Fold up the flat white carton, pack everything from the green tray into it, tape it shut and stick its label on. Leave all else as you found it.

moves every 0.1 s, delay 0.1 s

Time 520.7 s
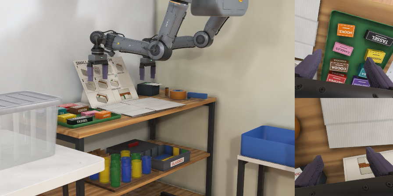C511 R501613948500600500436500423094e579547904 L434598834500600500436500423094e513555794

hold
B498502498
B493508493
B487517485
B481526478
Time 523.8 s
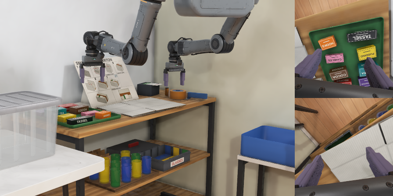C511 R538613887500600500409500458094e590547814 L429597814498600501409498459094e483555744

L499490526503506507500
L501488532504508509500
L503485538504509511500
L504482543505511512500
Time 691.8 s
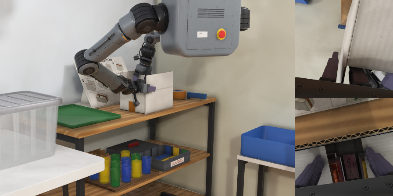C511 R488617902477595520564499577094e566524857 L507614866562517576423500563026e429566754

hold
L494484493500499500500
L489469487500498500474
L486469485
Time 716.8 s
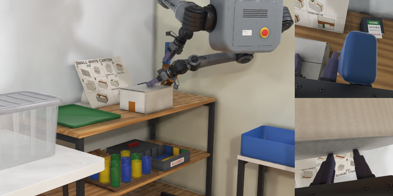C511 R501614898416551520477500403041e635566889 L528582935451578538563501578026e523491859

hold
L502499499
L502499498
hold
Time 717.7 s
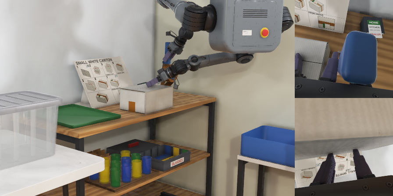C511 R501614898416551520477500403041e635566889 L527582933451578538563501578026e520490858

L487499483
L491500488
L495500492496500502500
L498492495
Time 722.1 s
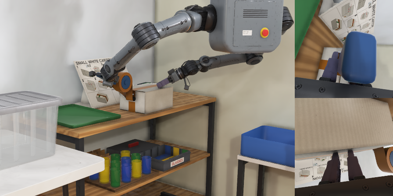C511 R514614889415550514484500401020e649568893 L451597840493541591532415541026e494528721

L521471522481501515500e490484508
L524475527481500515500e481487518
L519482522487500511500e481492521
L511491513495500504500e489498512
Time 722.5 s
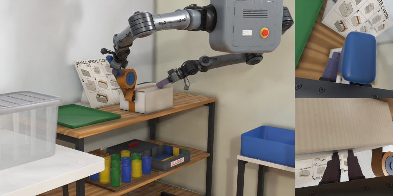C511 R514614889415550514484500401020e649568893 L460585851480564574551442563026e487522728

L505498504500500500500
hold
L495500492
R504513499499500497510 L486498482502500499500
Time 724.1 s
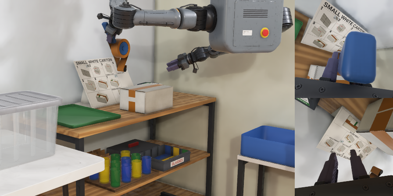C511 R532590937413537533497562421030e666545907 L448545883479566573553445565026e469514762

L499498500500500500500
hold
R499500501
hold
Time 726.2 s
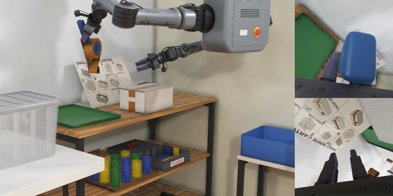C511 R475590902407536502523564427030e608546917 L414545823456566561528445579026e476514711

B506516561
B505513551
L500499501 B504510539
B502507527
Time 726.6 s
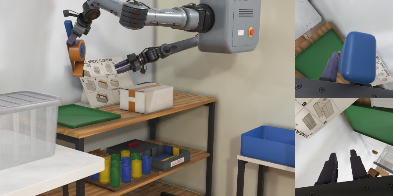C511 R451590875408536486536564432030e581546915 L405545787446566552513445583026e485514690

B501503513
hold
hold
hold
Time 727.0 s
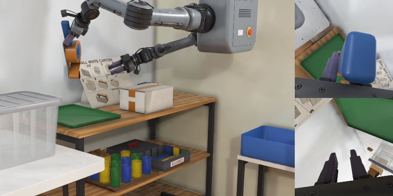C511 R447590870409536482538564433030e578546914 L404545780444566550510445583026e486514687

hold
hold
hold
hold
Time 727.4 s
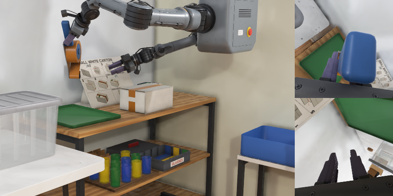C511 R447590870409536482538564433030e578546914 L404545780444566550510445583026e486514687

R499499500
R498497501500500501500e501504499
R497495503501500502500e503507499
R497494505501500503500e505510498
R496491507501500504500e506513497
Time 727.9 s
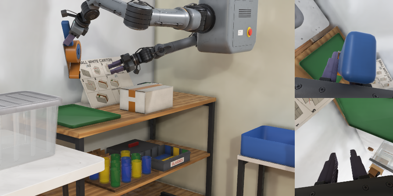C511 R447588871408535483537565434030e579548914 L404545780444566550510445583026e486514687

R496490511502500504500e508515497
R497490515503501505500e509518496
R498489521503502505500e511520495
R499490527504503506500e513521494
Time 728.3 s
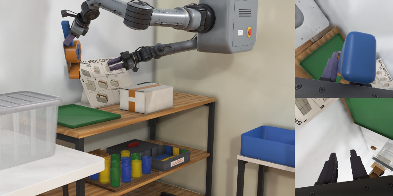C511 R445584876406529484532570436030e583556912 L404545780444566550510445583026e486514687

R501492534505504506500e515522493
R505495541505505506500e517524492
R509497548506506505500e520525492
R514501555507507504500e521524491
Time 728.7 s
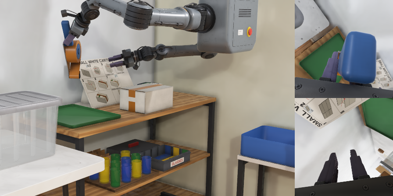C511 R447581893403522493522577439030e591566909 L404545780444566550510445583026e486514687

R520506560508508504500e523523489
R527511564509510503500e526523488
R534516567510511501500e527522488
R541520570510511499500e528520488
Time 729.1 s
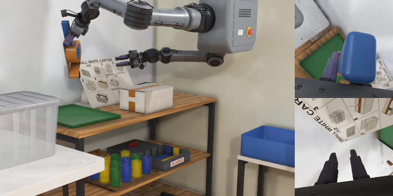C511 R457584920402517508511585448030e602576904 L404545780444566550510445583026e486514687

R547523569511511498500e528518488
R552525567511512497500e529516487
R557527563511512496500e528514487
R560527558511511495500e527512487
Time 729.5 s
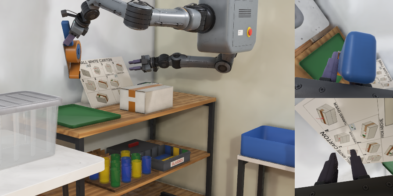C511 R479595950406518528506592461030e615583899 L404545780444566550510445583026e486514687

R562526554510510494500e526510487
R561523548510509493500e525508488
R560521542509509493500e523507489
R556519535508508494500e521505490
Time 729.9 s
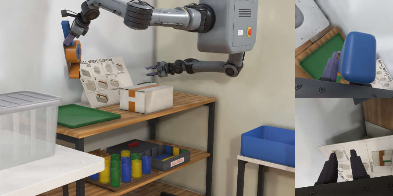C511 R506606973413521544511596475030e626587893 L404545780444566550510445583026e486514687

R549516529507507494500e518503491
R542512523506506494500e514502493
R533509517505504495500e511502494
R524506512503503497500e508501496
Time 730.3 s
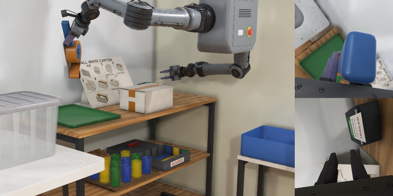C511 R527612985419524554518597484030e633588890 L404545780444566550510445583026e486514687

R514504507502502498500e505501498
R505501503
hold
hold
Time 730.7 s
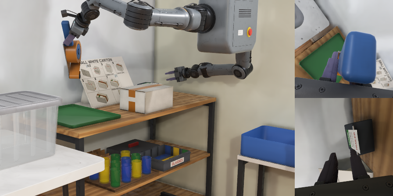C511 R533614988421524557520597486030e635588890 L404545780444566550510445583026e486514687

hold
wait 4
R491518507503500506500
R482535513506500510500
R477535514507500510500
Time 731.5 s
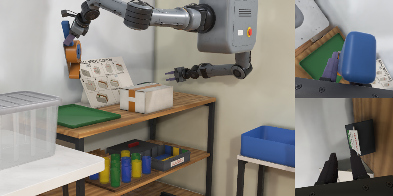C511 R531619990420518557514598489030e627588891 L404545780444566550510445583026e486514687

R477526515506501507500
R479514515503501504500
R481504514501500501470
R489501509
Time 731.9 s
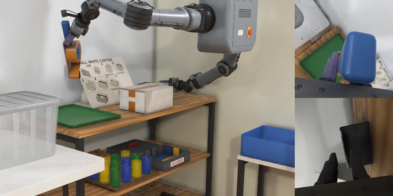C511 R521628997419506559505600496030e608582899 L404545780444566550510445583026e486514687

hold
R500502499
hold
hold
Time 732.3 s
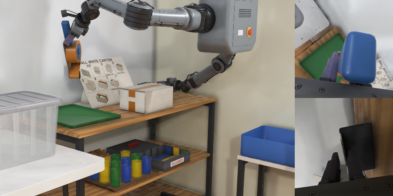C511 R519629998419507558505600496006e606581900 L404545780444566550510445583026e486514687

hold
hold
hold
hold
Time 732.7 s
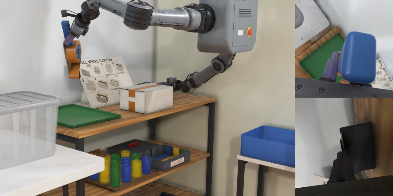C511 R519628998419506558505600496000e606581900 L404545780444566550510445583026e486514687

R501499499
R510493492
R522484484
R531475477
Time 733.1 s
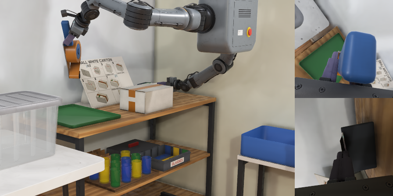C511 R522626996419507558506600496000e617586895 L404545780444566550510445583026e486514687

R532466474500498500500
R526462464500492499500e555505478
R518464450501483498500e554495487
R508468439502474496500e552484500
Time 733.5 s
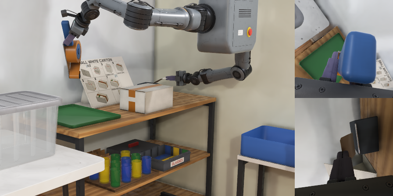C511 R535612981415509552508600496000e642589885 L404545780444566550510445583026e486514687

R500473432502468494500
R496476428502465493500
R496478426501464493500
R494480426501464493500
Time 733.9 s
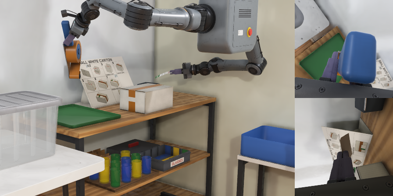C511 R536601951402517508518598505000e658576893 L404545780444566550510445583026e486514687

R490482427501464494500
R482488430501466494500
R473495434501469494500e463489531
R466500438501471494500e448498527
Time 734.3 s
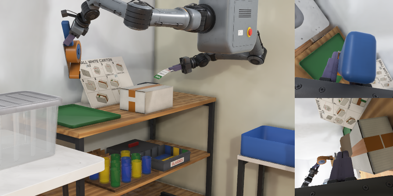C511 R530595920412528460523596517000e651568906 L404545780444566550510445583026e486514687

R462503442501473495500e437501523
R471502458501480496500e449501515
R487500482501491498500
hold
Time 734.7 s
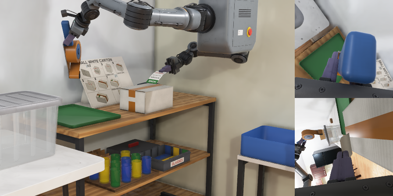C511 R517596898432534435522594526000e632568913 L403545780444566550510445583026e486514687

R502500501500499500500
hold
hold
R496508497
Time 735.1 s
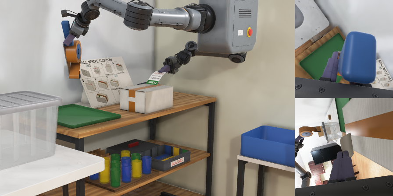C511 R517596899433534434521594527000e632568913 L404545780444566550510445583026e486514687

R491521493
R491527492
R496526496
R501523502
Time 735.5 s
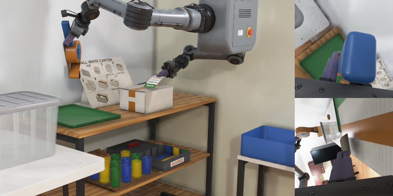C511 R515605896433534434521594526000e628571911 L404545780444566550510445583026e486514687

R502521504500500500513
R501514502
R500503501
R500497501
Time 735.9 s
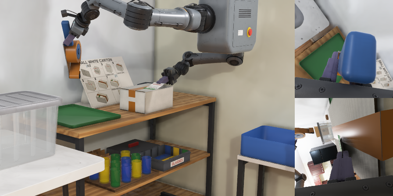C511 R516612897433534434521594526000e627572910 L404545780444566550510445583026e486514687

hold
R506499508
R515499519500500500487
R511494514505501495500
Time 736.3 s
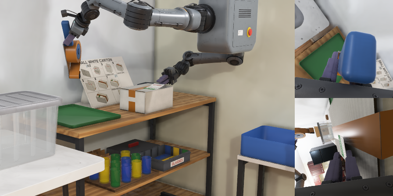C511 R518611899433534434521594526013e629570912 L404545780444566550510445583026e486514687

R496488497514502486500
R480490478517504481500
R471498467516506481500
R468504461513506482500
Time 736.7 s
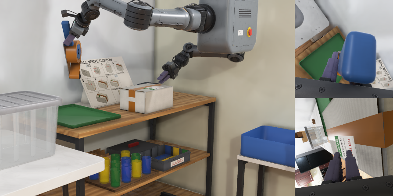C511 R514608896440559446542581542013e624567914 L404545780444566550510445583026e486514687

R467504460512506482500e446499499
R475509472510505487500e458495499
R489519489e484500497
R501519499
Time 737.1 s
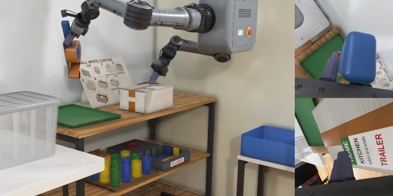C511 R502611882451578461561562549000e608567913 L403545780444566550510445583026e486513687

R503509501
R500497501
R500490501
R507487509
